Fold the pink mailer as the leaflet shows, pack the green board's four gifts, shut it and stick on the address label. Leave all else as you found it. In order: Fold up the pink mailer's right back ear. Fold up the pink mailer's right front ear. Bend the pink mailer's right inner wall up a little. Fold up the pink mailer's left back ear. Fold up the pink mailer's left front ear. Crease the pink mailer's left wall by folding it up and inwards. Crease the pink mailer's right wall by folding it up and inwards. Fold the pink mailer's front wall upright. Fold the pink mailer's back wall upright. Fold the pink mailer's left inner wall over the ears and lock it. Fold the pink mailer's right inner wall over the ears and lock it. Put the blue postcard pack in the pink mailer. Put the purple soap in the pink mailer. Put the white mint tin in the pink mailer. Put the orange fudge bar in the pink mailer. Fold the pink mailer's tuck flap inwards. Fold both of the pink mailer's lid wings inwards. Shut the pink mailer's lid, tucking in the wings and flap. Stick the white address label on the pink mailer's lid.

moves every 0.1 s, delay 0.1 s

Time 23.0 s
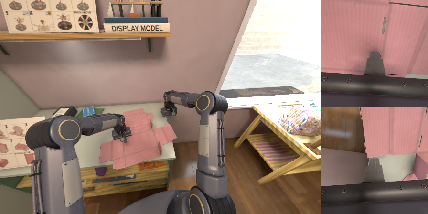C539 R518650396500600500405500467000e552559330 L440666357500600500405500468000e429558296 E482540

R473488523 L477496507
R465493506 L476498506
R458496491 L473499507
R454498482 L472500507
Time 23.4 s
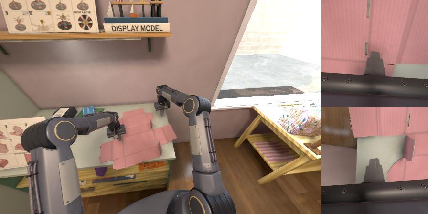C539 R504645403500600500405500467000e542567336 L429665360500600500405500468000e424560296 E482540

R454499479 L472499506
R454501479 L473499506
R455504479 L474500506
R468516485e483510503 L479503506
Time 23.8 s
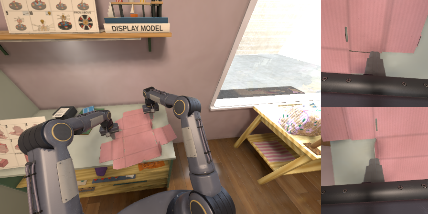C539 R486645396500600500405500467000e531566334 L418664363500600500405500468000e419563297 E482540

R480529490 L483504507
R492540495 L487505507
R498545497 L490507505
R501539499 L495509504
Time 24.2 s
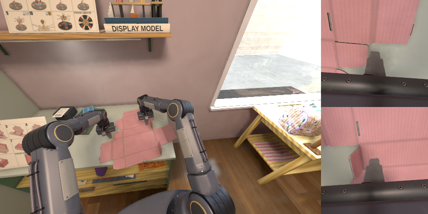C539 R476660391500600500405500467000e525571336 L410667367500600500405500468000e416568299 E482540

R501527499 L498511502
R501514499 L499507500
R501504499
hold
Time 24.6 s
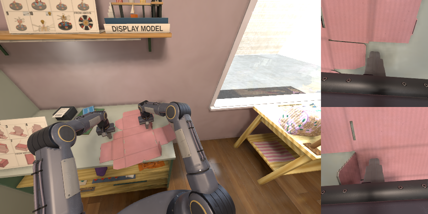C539 R476670391500600500405500467000e524577338 L409670368500600500405500468000e415571301 E482540

hold
R501507499 L505501501e499505502
R501510499 L510500503
R501511499 L511497503
L507492502
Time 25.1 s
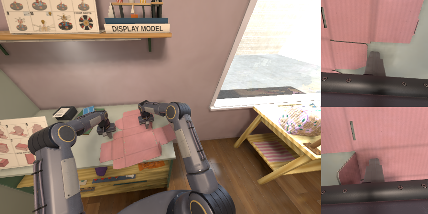C539 R476669392500600500405500468000e524577339 L410670369500600500405500468000e415572302 E482540

L506483502
L509476503
L514473504
L519473506
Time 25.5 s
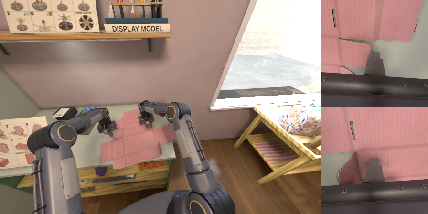C539 R476669392500600500405500468000e524577339 L412664370499600500405499468000e417569301 E482540

L524477508
L527482509
L530488510
L531495511
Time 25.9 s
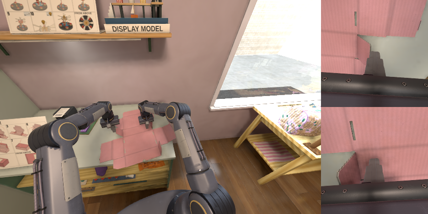C539 R476669392500600500405500468000e523577339 L420654373499600500405499468000e422566301 E482540

L531502511
L530509511
L525516509
L521518507
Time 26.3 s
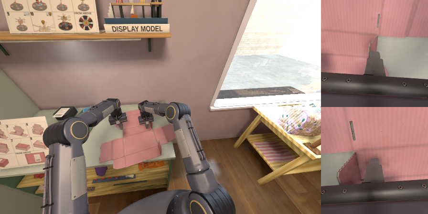C539 R476669392500600500405500467000e523577339 L433654377500600500405500468000e428568304 E482540

L513526503
L505531501
L499525499
L496512498
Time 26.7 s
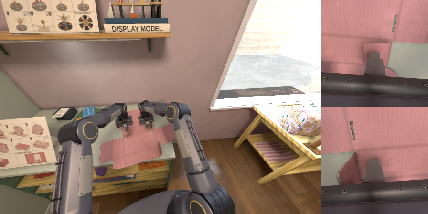C539 R476669392500600500405500468000e523577339 L439665379500600500405500468000e431573308 E482540

L488490496
R501509499 L479473493
R501502499 L468474489
R502494496 L462485482
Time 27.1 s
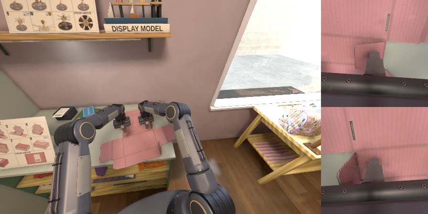C539 R476669392500600500405500468000e523577339 L434662378500600501405500468000e429571306 E482540

R508491479 L474495469
R513492461 L493500455
R517494453 L501502448
R517496453 L501504449
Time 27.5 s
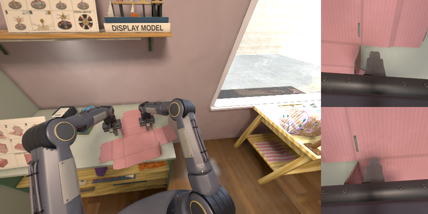C539 R479667382500600500405500467000e528568334 L424659364500600501405500468000e421560295 E482540

R516498454 L501506450
R516499454e513478485 L501506450
R516498453e513480485 L501506449
R516498453 L501506449
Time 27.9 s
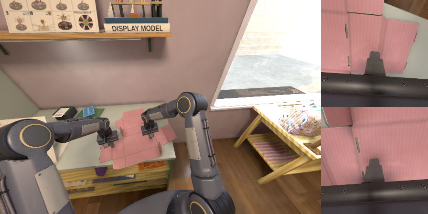C539 R486666363500600501405500468000e534556327 L424662342500600501405500468000e419550284 E482540

R515501457 L504509452
R514504461 L505513456e497494487
R509509475 L505516471
R505512488 L505516486
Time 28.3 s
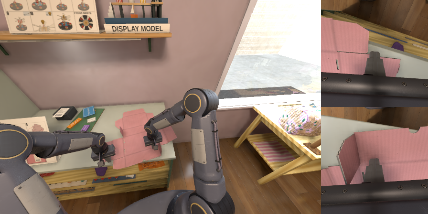C539 R492667344500600501405500467000e537548320 L425666321500600501405500468000e418544275 E482540

R502508496 L503510496
R500503498
hold
hold
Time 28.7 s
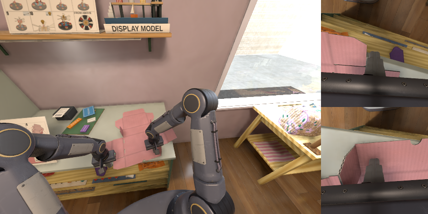C539 R493669341500600501405500468000e536548320 L426670318500600501405500468000e418545277 E482540

R500507498 L505501501
R500510498 L510500502
L510497503
R500511498 L506493502
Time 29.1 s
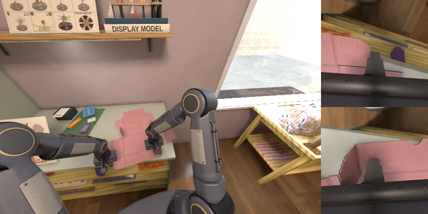C539 R493669342500600501405500468000e536548320 L428670319499600500405500468000e419545278 E482540

L507484502
L509476503
L514473505
L519473507
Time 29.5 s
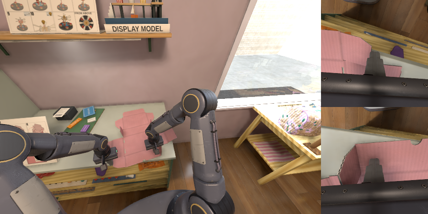C539 R494669342500600501405500468000e536548321 L430663319499600500405499468000e420542274 E482540

L524477509
L528482510
L530489511
L531495511
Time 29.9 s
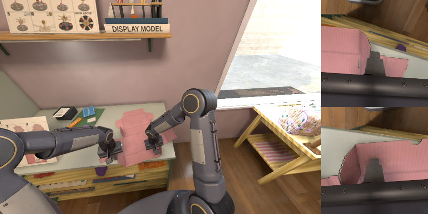C539 R493669342500600501405500468000e535548321 L439653323499600500405499468000e424539270 E482540

L531503511
L529509511
L525516509
L521518507
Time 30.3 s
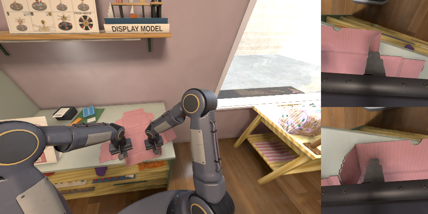C539 R493669342500600501405500468000e535548321 L450654327499600500405500468000e429540276 E482540

L512525504
L504531501
L499525499
L496511498
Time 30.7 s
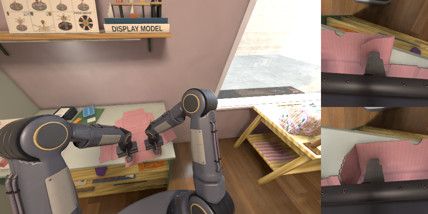C539 R493669341500600501405500468000e535548320 L456666328500600500405500468000e434545285 E482540

L489490496
R500509498 L479474492
R500501498 L467475488
R500493500 L458485487
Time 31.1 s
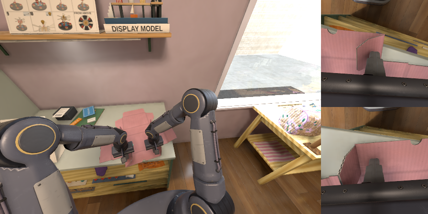C539 R493669341500600500405500468000e535548320 L449661326500600501405500468000e431543281 E482540

R496491510 L454495496
R492492522 L451501507
R491496528 L451505513
R491497528 L452506513
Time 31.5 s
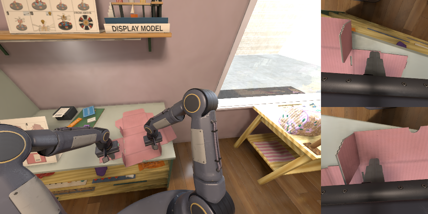C539 R491666348500600500405500467000e537549321 L429659326500600500405500468000e421542274 E482540

R491496527 L452506513
R491497526 L453506512
R491501526 L455510513
R492505523 L461515514
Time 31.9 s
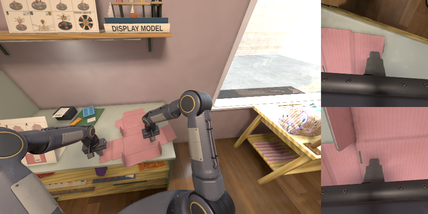C539 R487665360500600500405500467000e535553325 L407662332500600500405500468000e412548276 E482540

R495510516 L475519510
R498513507 L490518505
R500509502 L498511502
hold
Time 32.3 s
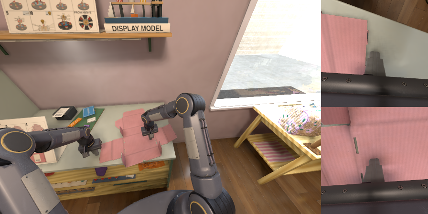C539 R485669366500600500405500467000e532559329 L398670336500600500405500468000e407555281 E482540

hold
R501507500 L506501502
R501510500 L510501503
R501511500 L511498504
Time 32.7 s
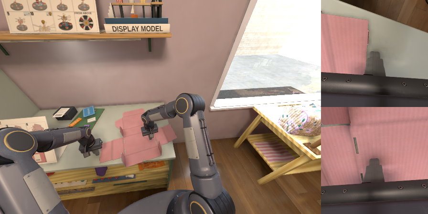C539 R485669366500600500405500467000e532559330 L399670337500600500405500468000e407556283 E482540

L509492503
L508481503
L513471504e504488488
L520468507
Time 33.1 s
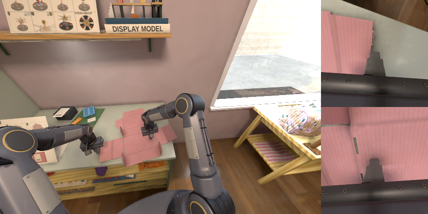C539 R485669367500600500405500467000e532559331 L401665338499600500405499468000e409554282 E482540

L527471509
L534478512
L537488513
L539498514
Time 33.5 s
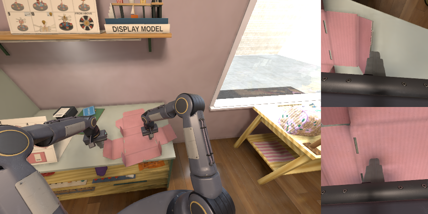C539 R485669367500600500405500467000e532560331 L411653342499600500405499468000e413548279 E482540

L536503512
L531510510
L525515508
L515511505
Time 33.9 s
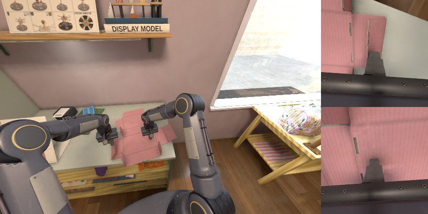C539 R485669367500600500405500467000e532559331 L426656347499600500405500468000e419549284 E482540

L505503501
hold
hold
L485507494
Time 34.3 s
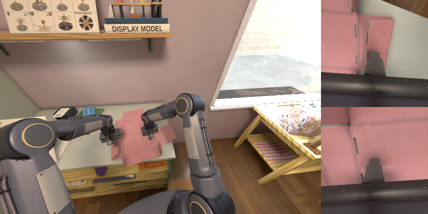C539 R485669367500600500405500467000e532559331 L428658347500600500405500468000e421551287 E482540

L469515489
L463522487
L467525489
L483521494
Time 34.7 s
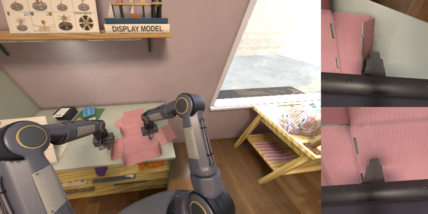C539 R485669367500600500405500467000e532559331 L415665343500600500405500468000e415553286 E482540

L499513499
L511505503
L516499505
L514497505
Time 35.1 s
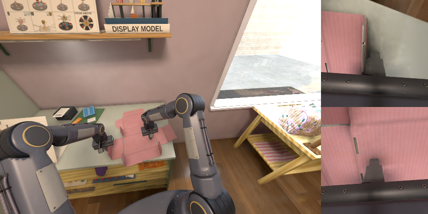C539 R485669367500600500405500467000e532559331 L416670343500600500405500468000e414556288 E482540

L507493503
L509481503
L513469505
L520467507
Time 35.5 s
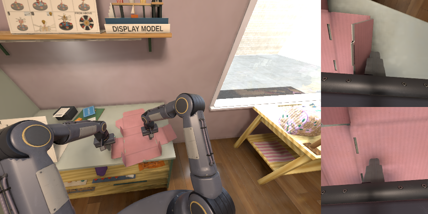C539 R485669367500600500405500467000e532559331 L418665344499600500405499468000e416554287 E482540

L526470509
L532476511
L532484511
L522492507
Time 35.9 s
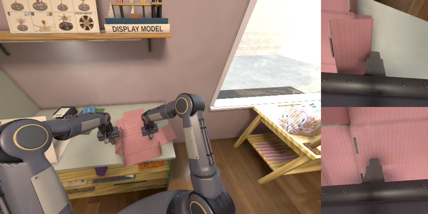C539 R485669367500600500405500467000e532560331 L428652347499600500405499468000e421549284 E482540

hold
hold
hold
L489502497
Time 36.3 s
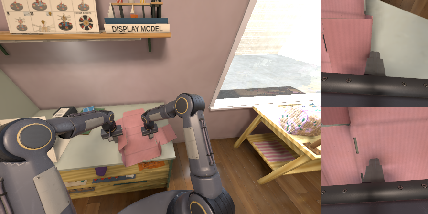C539 R485669367500600500405500467000e532559331 L431651348500600500405500468000e423548285 E482540

L477505493
L473506491
R502509500 L473503490
R503501501 L475491491
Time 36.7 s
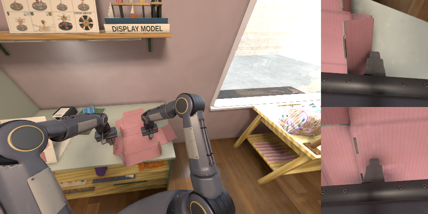C539 R485669367500600500405500467000e532559331 L422653345500600500405500468000e419548283 E482540

R507492502 L478477492
R519481505 L490462495
R529475507 L506457499
R539479511 L522465505
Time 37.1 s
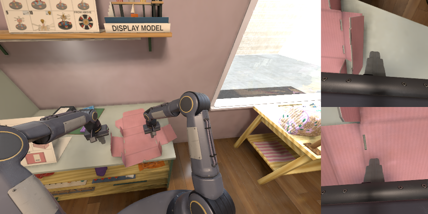C539 R491664368500600500405500467000e536557328 L415642342500600501405500468000e417545274 E482540

R543485514 L534478511
R546490516e530497498 L543490515
R549493516 L549498516e515505519
R547495515 L548504515
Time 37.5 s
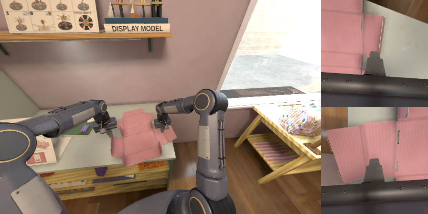C539 R510658374500600500405500467000e548553325 L431633348500600500405500468000e422542275 E482540

R543496514 L543510513
R534499511 L532521510
R528503508 L523533507
R521505506 L513544504
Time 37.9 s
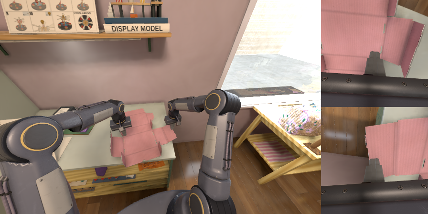C539 R527657380500600500405500467000e558553324 L448641353499600500405499468000e429546284 E482540

R515506505 L507549502
R513508504 L505551500
R511511503 L504546500
R506516501 L502533500
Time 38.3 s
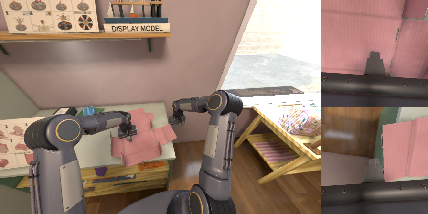C539 R534661383500600500405500467000e561555325 L451662354500600500405500468000e432554294 E482540

R499518498 L501521499
R492510496 L500513499
R486499494 L500509499
R486489495 L500510499
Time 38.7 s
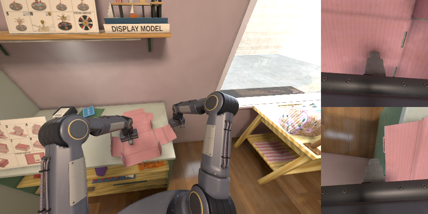C539 R533666382500600500405500467000e560558328 L452670355500600501405500468000e433559299 E482540

R488482496
R484477495
R477475493
R470479490
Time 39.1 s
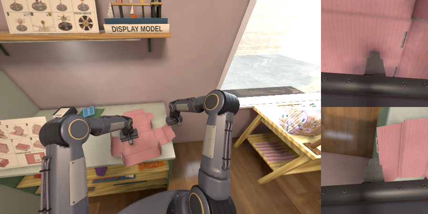C539 R527658381500600500405500468000e558554326 L452670356499600500405500468000e433559300 E482540

R466486489
R465495488
R466503488
R470511489
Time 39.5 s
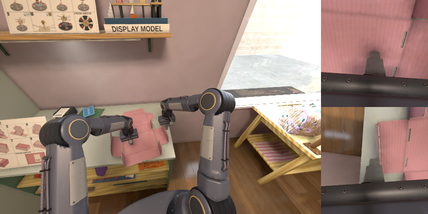C539 R513654376500600500405500467000e552551324 L452669356500600500405500468000e433559300 E482540

R475515490
R486510494
hold
hold
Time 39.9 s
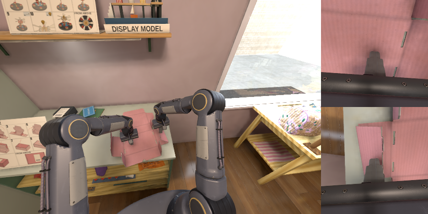C539 R504658373500600500405500468000e546553326 L452669355500600500405500468000e433559299 E482540

hold
hold
R516507505
R531515511e517509507
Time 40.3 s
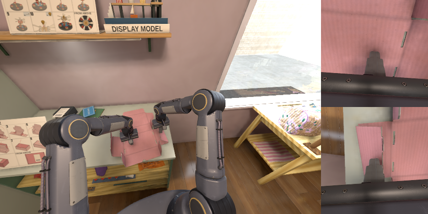C539 R505659373500600500405500467000e546553326 L452669356500600500405500468000e433559300 E482540

R536522512e519512510
R533526510
R517520505
R501511501
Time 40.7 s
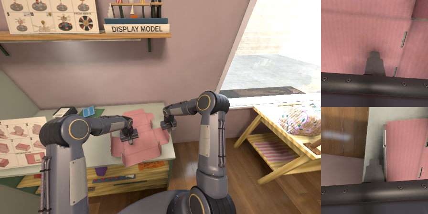C539 R519669378500600500405500468000e553558330 L452670355500600500405500468000e433559300 E482540

R489504496
R484500494
R486498495
R492493497
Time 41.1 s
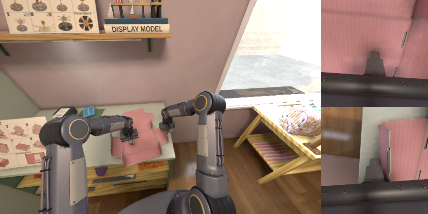C539 R515670377500600500405500467000e551559331 L452670356500600500405500468000e433559300 E482540

R492480497
R488469495
R481466493
R475470491
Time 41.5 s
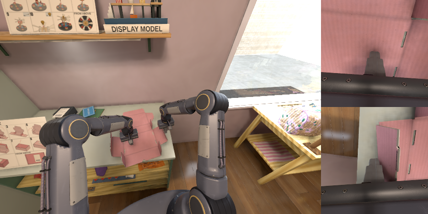C539 R512661376501600500405501468000e550555328 L451670355499600500405499468000e433559300 E482540

R470477489
R469484489
R478492492
hold
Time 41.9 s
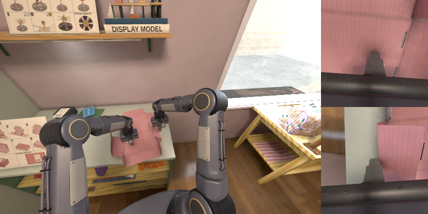C539 R501652372500600500405500468000e546551324 L452670356500600500405500468000e433559300 E482540

hold
hold
hold
R522505507
R545509515 L500508499
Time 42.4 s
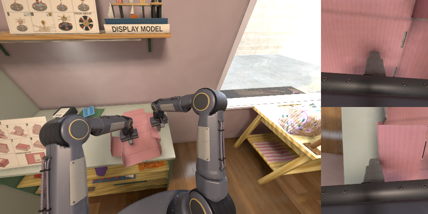C539 R501652372500600500405500468000e546551324 L452670356500600500405500468000e433559300 E482540

R551505517 L500501499
R545497511500498500500 L501492499500500500540
R534482488501487501500 L507486501500500500540
R523470464501475502500 L513485503501500500540
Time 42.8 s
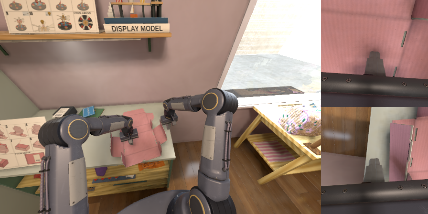C539 R521654378500600500406500466000e556551322 L452669355500600500405500468000e433558298 E482540

R517467455501470501500 L515487503501500500540
R510472456501468501540 L514490503500500500540
R496481461501467502540 L511494503500500500540
R483488463501465502540 L509497503500500500540
